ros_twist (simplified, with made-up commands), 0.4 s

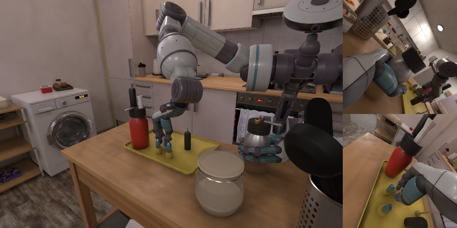R 522 -542 45, -1 0 -100, -52 -86 0, 13, tips 22 40 153, 30 72 155, 6 74 155. L 548 -236 82, -2 -100 -8, -100 2 1, 44, tips 22 -21 152, 30 -88 154, 6 -82 153. Base. Camera 1152 -271 409, -88 -33 -34, -34 94 -3

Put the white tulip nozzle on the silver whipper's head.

right_twist: {linear: {x: 0.000, y: 0.000, z: 0.000}, angular: {x: 0.00, y: 0.00, z: 0.00}}
right_gripper: {position: 0.000}
right_thumb: {thumb_x: -0.001, thumb_y: 0.008, thumb_z: -0.002}
right_index: {index_x: 0.000, index_y: -0.010, index_z: -0.002}
right_middle: {middle_x: 0.000, middle_y: -0.004, middle_z: -0.002}
left_twist: {linear: {x: 0.000, y: 0.000, z: 0.000}, angular: {x: 0.00, y: 0.00, z: 0.00}}
left_gripper: {position: 0.028}
left_thumb: {thumb_x: 0.000, thumb_y: 0.000, thumb_z: 0.000}
left_index: {index_x: 0.000, index_y: 0.000, index_z: 0.000}
left_middle: {middle_x: 0.000, middle_y: 0.000, middle_z: 0.000}
cmd_vel: {linear: {x: 0.000, y: 0.000}, angular: {z: 0.000}}
